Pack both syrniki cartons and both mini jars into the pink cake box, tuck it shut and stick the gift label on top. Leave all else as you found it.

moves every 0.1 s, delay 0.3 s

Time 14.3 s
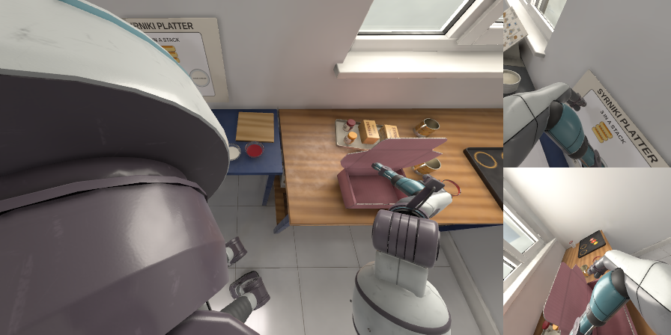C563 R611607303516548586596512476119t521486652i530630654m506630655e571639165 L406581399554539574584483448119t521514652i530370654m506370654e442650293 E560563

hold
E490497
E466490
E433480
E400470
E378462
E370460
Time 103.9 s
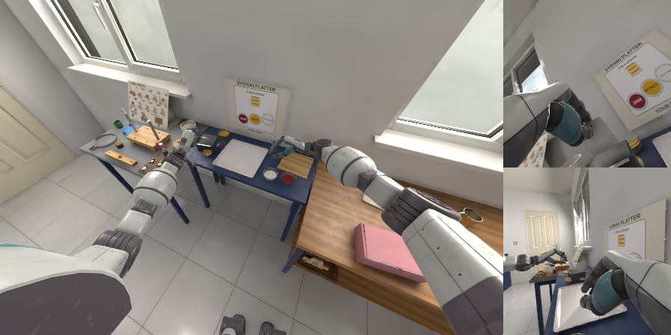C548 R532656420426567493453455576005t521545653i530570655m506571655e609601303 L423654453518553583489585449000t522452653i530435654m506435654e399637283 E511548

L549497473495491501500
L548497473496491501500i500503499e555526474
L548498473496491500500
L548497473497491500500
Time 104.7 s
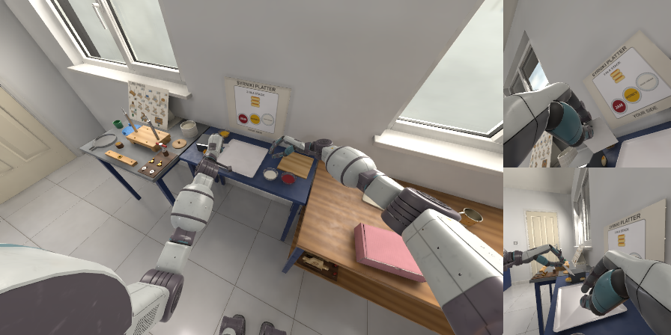C548 R532656420426567493453455576005t521545653i530570655m506571655e609601303 L462651431498564577503577436000t522452653i530435655m506435654e441656261 E511548

L549498474501491500500i500505498e550498477
L550499473502491501500e537498480
L550500473504491501500e520499485
L550501473504491501500e503501494
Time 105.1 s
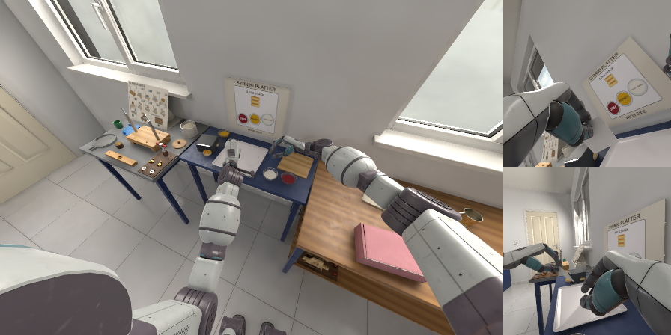C548 R532656420426567493453455576005t521545653i530570655m506571655e609601303 L481650419488564576511577437000t522451653i529435654m506435654e466657251 E511548

L549499474505491502500e491501505
L549499473506491502500e487500514
L549501474506492502500e489499520
L546502476505493503500e495497523
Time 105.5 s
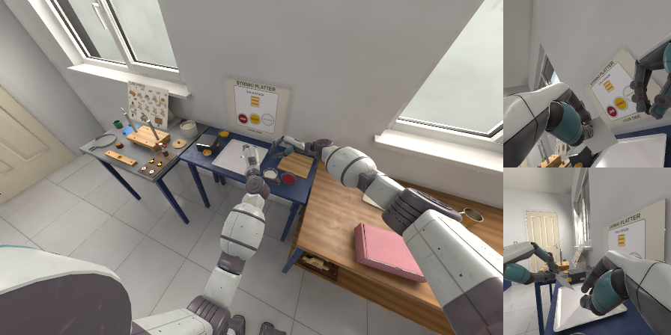C548 R531656420426567493453455576005t521545653i530570655m506571655e609601302 L501649407476559577518581444000t522451653i530435654m506435654e469657247 E511548

L540502479504493503500e500496523
L528501485503495502500e501496519
L516502492e501498513
L506503498500499501500e500499506
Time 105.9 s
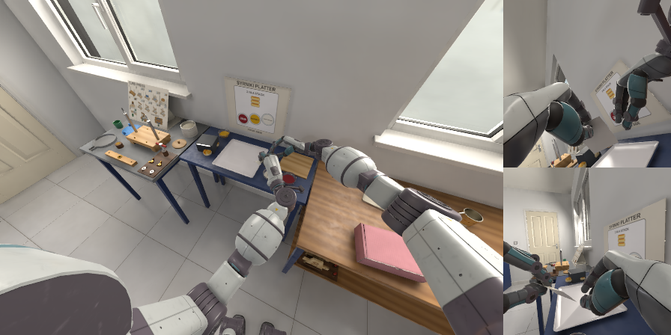C548 R532656420426567493453455576005t521545653i530570655m506571655e609601302 L520649397466551579521586453000t522451653i530435654m506435654e466656256 E511548

Lt500494498i500504499m500503499e500499503
L501501500t500495499i500503499
hold
hold
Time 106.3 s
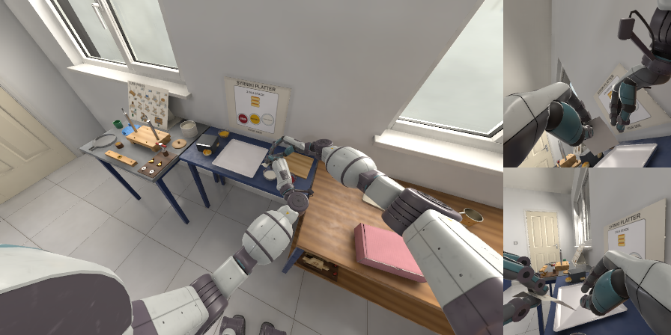C548 R532656420426567493453455576005t521545653i530570655m506571655e610601302 L524649395463549579521587455000t522451653i530435654m506435654e467655259 E511548

Lm500502499
R500500500
hold
hold
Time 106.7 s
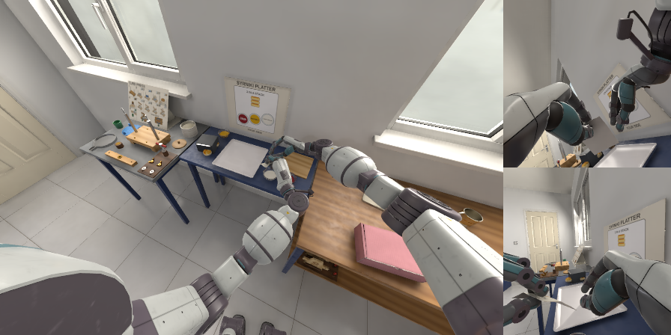C548 R532656420426567493453455576005t521545653i530570655m506571655e609601302 L524649395463550578521587455000t522451653i530435654m506435654e467655259 E511548

hold
B500499499
B499498494
L501500500 B496496484
B493493471
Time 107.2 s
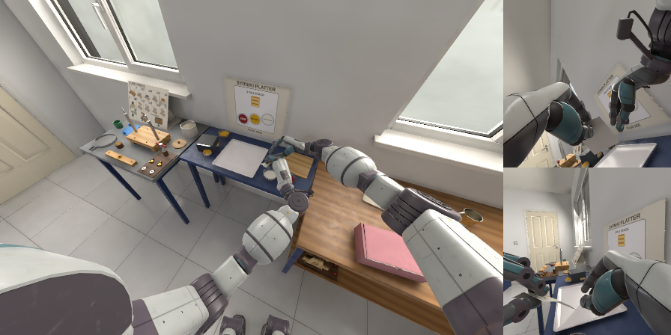C548 R532656420426567493453455576005t521545653i530570655m506571655e610601302 L524649395463550578521587455000t522451653i530435654m506435654e467655259 E511548

B490490460
L502499498500500500500 B487487450
B485485441
B484483433
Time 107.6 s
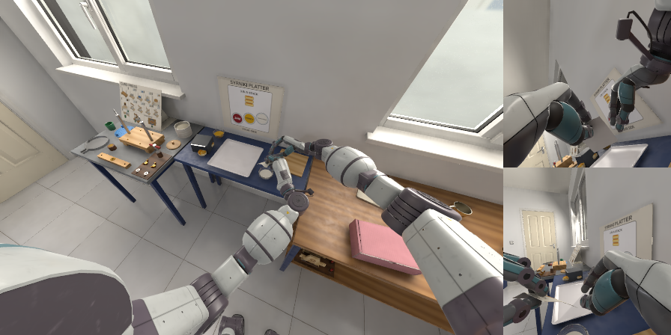C548 R532656420426567493453456576005t521545653i530570655m506571655e612601299 L525649395463550578521587455000t522451653i530435654m506435654e469655258 E511548

B482482427
B481482423
L500499499 B480481422
B480481422
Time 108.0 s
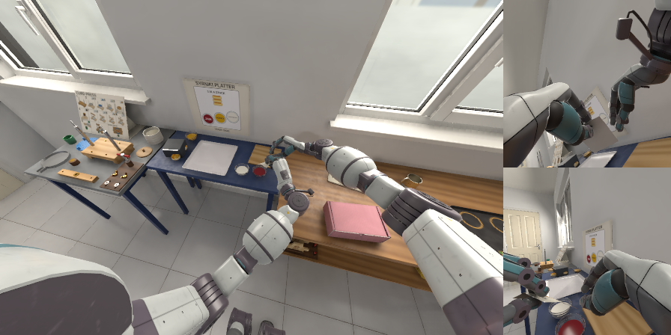C548 R532656420426567493453455576005t521545653i530570655m506571655e613601298 L524649395463550578521587455000t522451653i530435654m506435654e469655259 E511548

B480481423
B482482426
B483484432
Lt501494498i500504499m500503499 B485486439
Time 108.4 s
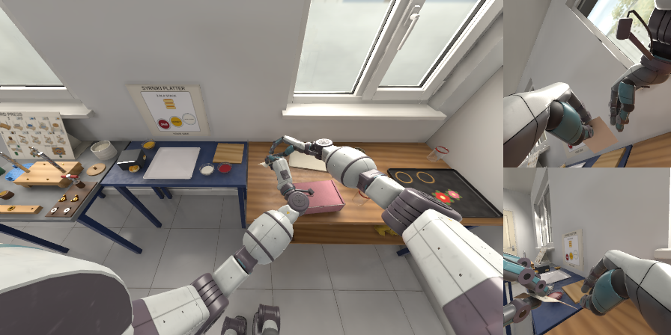C548 R532656420426567493453455576005t521545653i530570655m506571655e612601298 L524649395463550578521587455000t522451653i530435654m506435654e469655259 E511548

Lt501493497i500505498m500504498 B487487447
Lt501492497i499506498 B490489457
B492492469
B495495480
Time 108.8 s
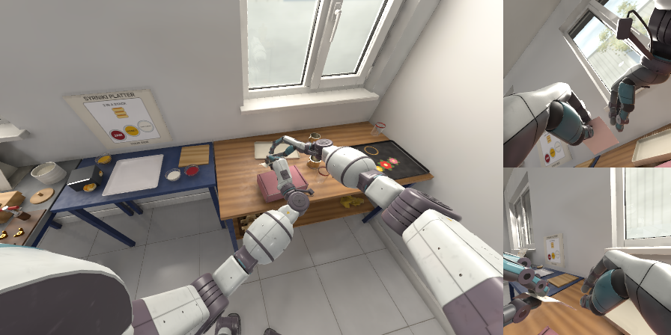C548 R531656420426567493453455576005t521545653i530570655m506571655e611601300 L524649395463550578521587455000t522451653i530435655m506435655e468655259 E511548

Lt501493498i500504499m501503499
Lt501492497i500505498
Lt500495499i500503499m501502499
hold
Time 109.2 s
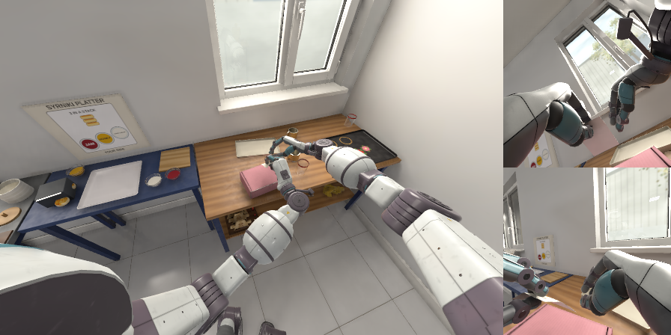C548 R531656420426567494453455576005t521545653i530570655m506571655e609601303 L524649395463550578521587455000t522451653i529435654m505436654e467655260 E511548

hold
hold
hold
hold
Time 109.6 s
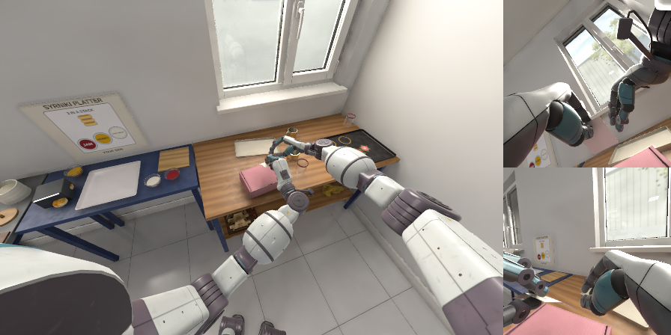C548 R532656420426567493453455576005t521545653i530570655m506571655e610601302 L524649395463550578521587455000t522452653i530435655m506435654e467655259 E511548

hold
R490508496 L497511503e490500508
R480515491 L494522505e482499515
R474521488 L491529506e484499513
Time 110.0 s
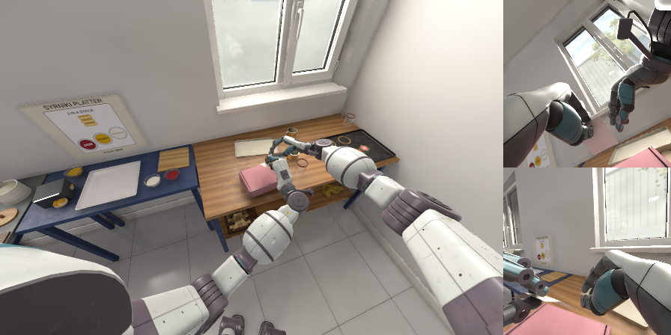C548 R532656420426567493453455576005t521545653i530570655m506571655e610601302 L524649395463550578521587455000t522452653i530435655m506435654e467655259 E511548

R476517490 L492526507
R481516489 L495524503
R487517489 L498523498
R493514490 L501520495
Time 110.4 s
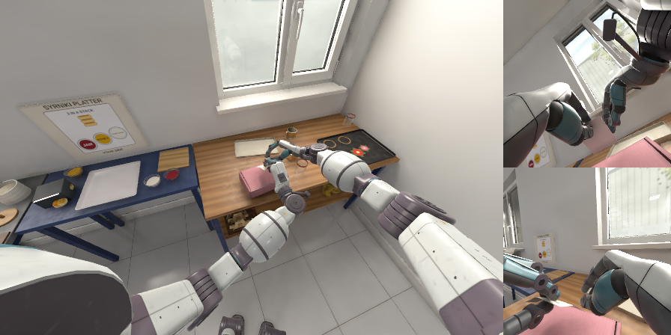C548 R524662417426567493453455576005t521545653i530570655m506571655e607605301 L522658397463550579521587455000t522452653i530435655m506435654e461655264 E511548

R498510492 L503518494
R502511493 L503516494
R503512493 L502514495
R502514495 L501508498
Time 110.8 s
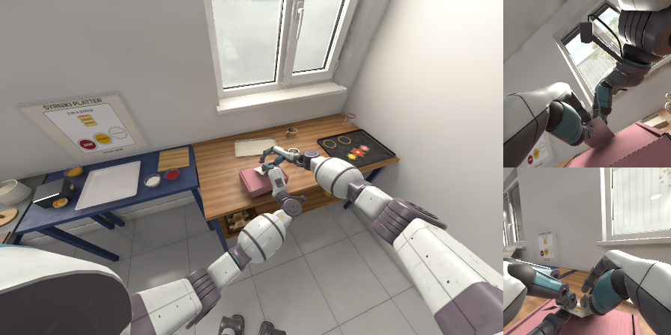C548 R518669412426567493453455576005t521545653i530570655m506571655e606609298 L521667396463550579521587455000t522452653i530435655m506435654e461655263 E511548

R501516498 L501503499
R500512499
hold
Rt498497501
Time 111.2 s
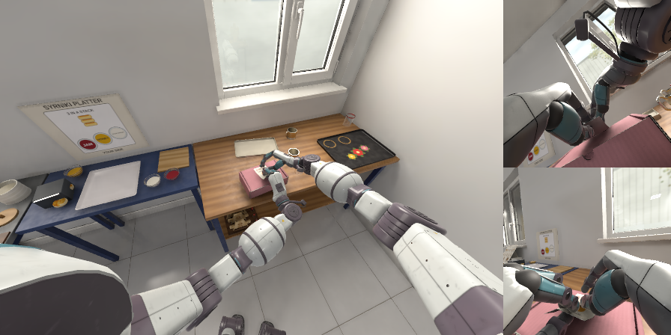C548 R519674410426567493453455576004t522546653i530570655m506571655e604612297 L522672395463550578521587455000t522452653i530435655m506435654e462655263 E511548

Rt498496501
Rt497495501 L500499501t500496499i500503499m500502499
R499507500 L500498502t500499500i500501500m500501500
R499508500t497494501m500499500 L500497502t500501500i500499500m500499500
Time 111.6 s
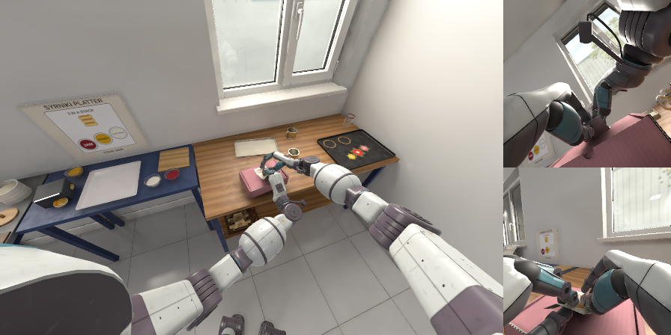C548 R520675411426567494453455576002t523548653i530570655m506572654e604612297 L522673395463550578521587455000t522452653i530435655m506435654e462655263 E511548

Rt496493502 L499496502499500499500
Rm499498500 L499496503498500499500t500501500i500499500m500498500
Rt496492502 L500496503498500499500i500498500
Rt495491502 L500497502498500499500t500502499i500496500m500496500
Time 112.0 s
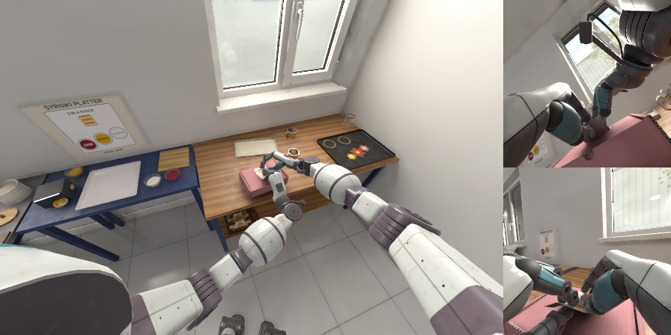C548 R520675411426566494453454576002t523548652i530570655m506572654e604612298 L522672395463550578521587455000t522453654i530434655m506435654e462655263 E511548

L501497499497500499500t500506499i500492500m500492500
Rt495490502 L502497497496500498500t499510499i500490500m500490500
L503497496496500498500t498508499e499501497
Rt495490502 L504498494496501498500e496501500
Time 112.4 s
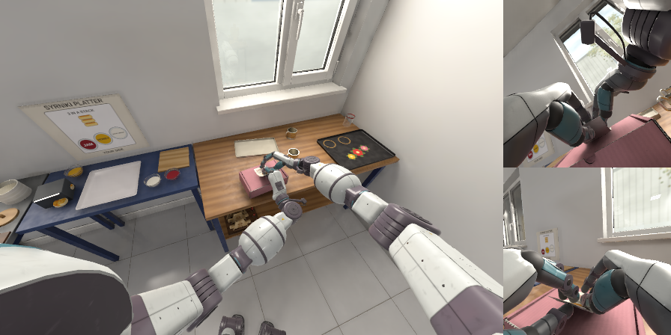C548 R520675411426566494453455576002t522548653i530570655m506571654e604612298 L522671395464553576523585452004t522456654i530432655m506432654e462655262 E511548

Rt494489502 L505497493496501498500t498501498e495500501
L505497492495500498500t498499499e497500501
Rm500500501 L506497492495500498500t498498499
Rt492491501 L507498491495500498500t498497499
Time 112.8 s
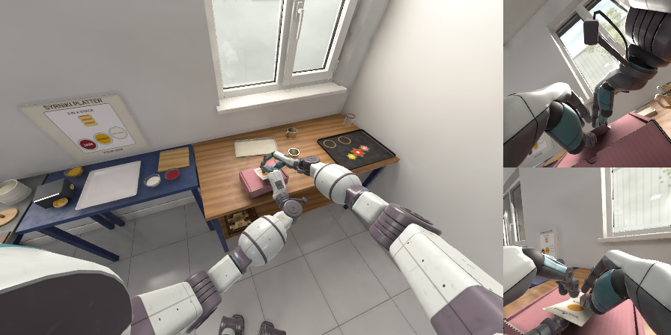C548 R520674410426566493453455576003t523546653i530570655m506570654e604612297 L522671394466558574525581447023t522467653i530423655m506423655e461655262 E511548

Rt491492501m500502502 L507497489t498497499
Rt490492501 L507497487t498497499
Rt489493500m500503502 L507498487
Rt488493500 L508497488t499498500
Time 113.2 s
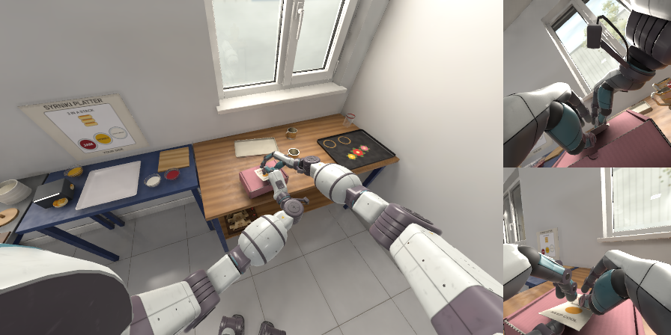C548 R520674410426566493453455576004t525544654i530570655m506568654e604612297 L523671392467563570527577443022t521465653i530423655m506423655e461656261 E511548

Rt487493500m500503501 L506498492
Rt486494500 Lt500498500
Rt486494500
Rt485494500
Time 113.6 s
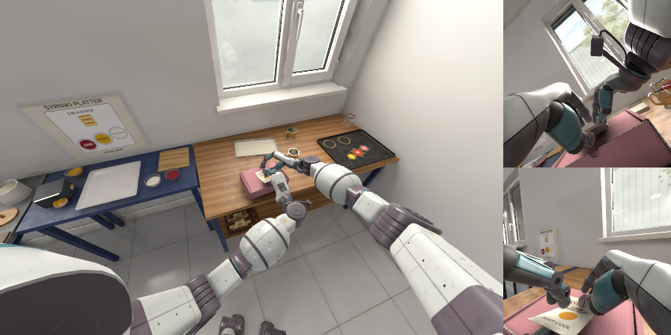C548 R520674411426567493453455576005t525544653i530570655m506569654e604612298 L525671387467564570527577442020t521463653i530423655m506423655e462656259 E511548

hold
R498504501t484494500 L501500500
R498499501t484494500m500499499 L500500501
R500496501t485494500 L499501503
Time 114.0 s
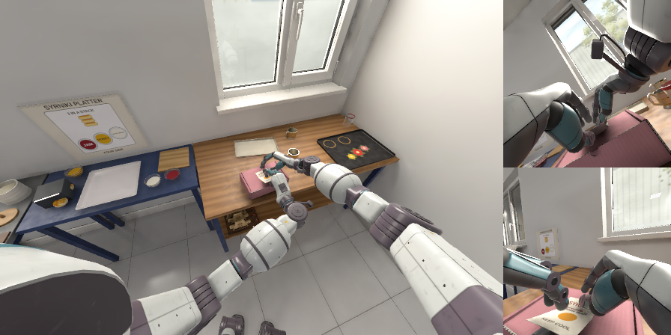C548 R520675410426567493453456576006t524545653i530570655m506572655e604612298 L526670387467564570527577442019t521462653i530423655m506423655e462656259 E511548

R501496501 L499501505t501500500
R501498500t494495501 L498501506
Rt497497500 L497501508
Rt500499500 L496501508
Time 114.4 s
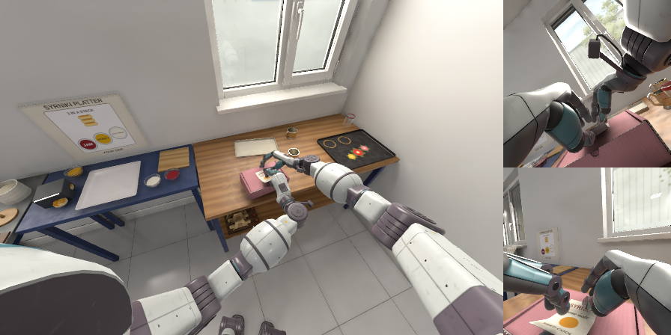C548 R519672410426567493453456576007t513543653i530570655m506571654e606610297 L526670387467564570527577442018t521461653i530423655m506423655e462656259 E511548

Rt502500500 L496501508
Rt504501501 L497502506
Rt505501501 L498502504
Rt508503500
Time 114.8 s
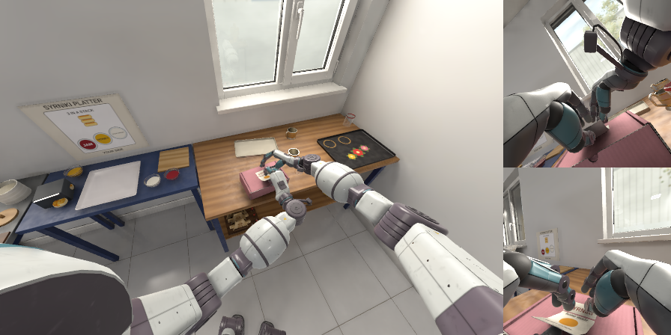C548 R520672410426567493453455576008t510542653i530570655m506571654e606610297 L524670390467564570527577442018t522461653i530423655m506423655e462656261 E511548

Rt508503500
hold
hold
hold
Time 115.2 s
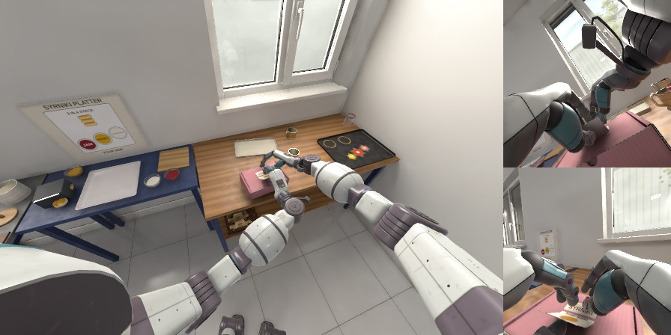C548 R520672410426567493453455576006t517544654i530570655m506571654e606610297 L523670392467564570527577442018t522461653i530423655m506423655e461655261 E511548

hold
R499502500 L499502499
hold
hold
hold
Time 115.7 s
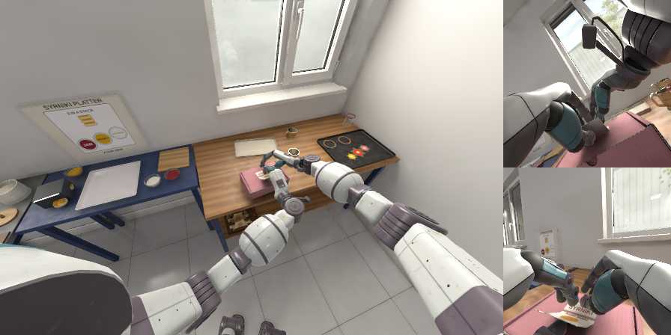C548 R519672410426567493453455576005t521545654i530570655m506571654e606610297 L523670392467564570527577442018t522461653i530423655m506423655e461655261 E511548

R515500501 Li500502500m500502500
R529500502500501500500 Lt500497501i500505500m500505500
R531501503 Li500505500
R522505502 Lt500496500i500505500m500505500
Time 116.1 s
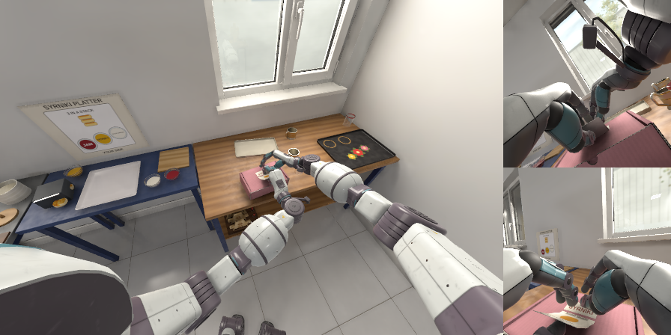C548 R520672410426567493453455576005t521545654i530570655m506571654e607610297 L523670392467564570527577442018t522461653i530423655m506423655e461656261 E511548

R513509502 Lt500494500i500505500m500505500
R506511502 Lt500494500i500505500m500505500
R501508501 Li500506500m500505500
R500506500t498499500 Lt500495500i500505500m500505500
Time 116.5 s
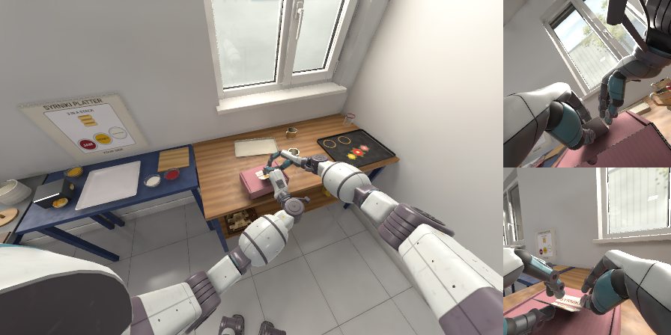C548 R531673411426567494454455576005t521545654i530570655m506571654e608610296 L523671392467564570527577442009t522458653i530428655m506428655e461656261 E511548

Rt497498500 Lt500498499i500502499m500501499
Rt496498500 L500500501t500494498i500504498m500501499
Rt496497500 L498498503501500500500t500489496i500506497m500502498
Rt495497500 L496494505502500501500t501487496i500508497m500503498
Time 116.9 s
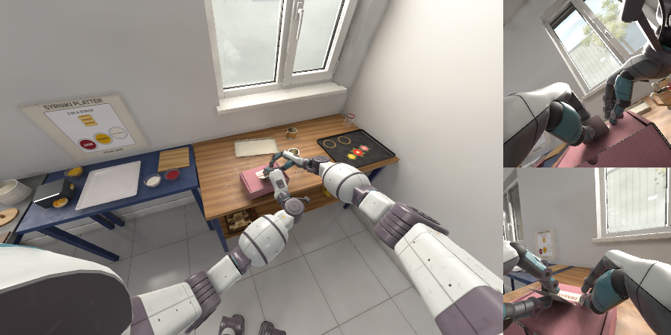C548 R532675412426567494454455576003t524547653i530570655m506571654e607610297 L523671392467564570527577442000t522453654i530434655m506434655e461656261 E511548

Rm500499500 L495492505503500501500
Rt494496501 L495492505503501501500t501489496m500504498
L496492505503501501500
Rt494496501m499499501 L498490505503500502500
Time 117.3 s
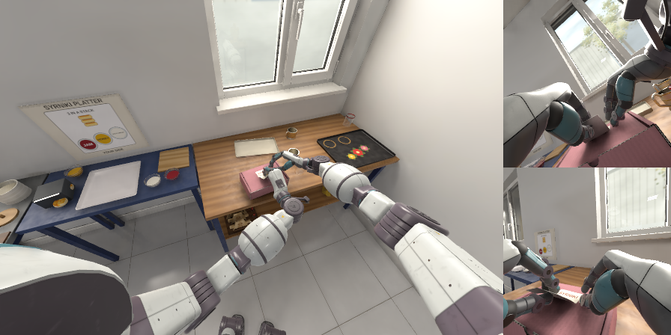C548 R532675412426567494454455576003t524547653i530570655m506571654e607610297 L522669393467562571526578444000t522451653i530434654m506434654e460656262 E511548

Rt493495501 L499489505504500502500
L499489505504500502500t501490497
Rt493495500 L499489503504500502500
L500487502504500502500
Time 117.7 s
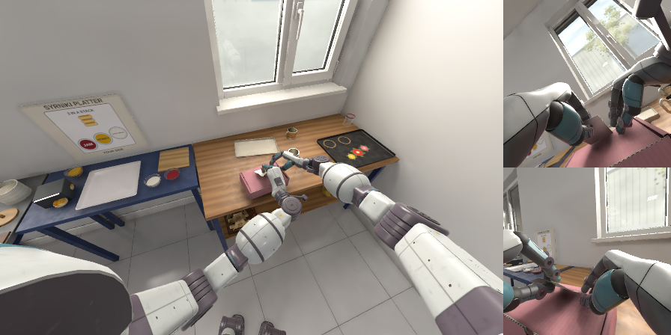C548 R532675412426567494454455576003t523547653i530570655m506571654e607610297 L521665395466558574524581447000t522451653i530435654m506434654e458655264 E511548

Rt493495500 L500487501504500502500
Rt493495501 L501487500504500501500
Rt493495501m501500500 L501492500
hold
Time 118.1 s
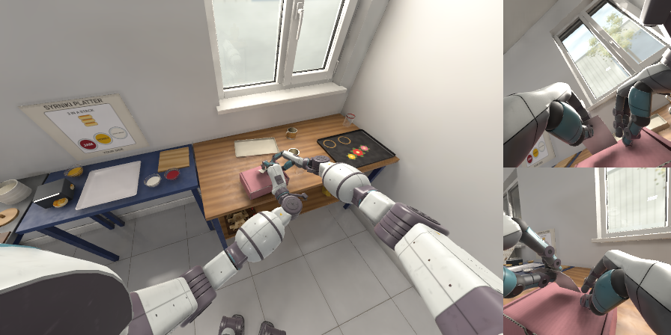C548 R532675412426567494454455576004t522546653i530570655m505570655e607610297 L520659396464553577522585452000t522451653i530435654m506434654e457655265 E511548

L500501501500500501500
Rt492494501
R499504500t492493501 L500503502
R499499503 L500514503
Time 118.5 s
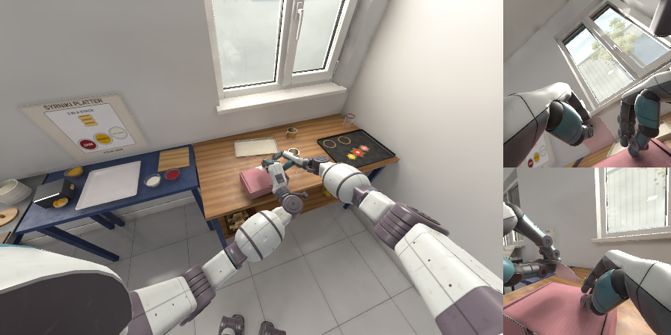C548 R532675412426567494454455576003t522547653i530570655m506571655e607610297 L520656395464550579521586455000t522451653i530435654m506434654e457655266 E511548

R498492505 L501526502e499499503
R496488506t493494501 L502529499
R494487504t497497501 L503524496
R488491500t504503500 L503520493
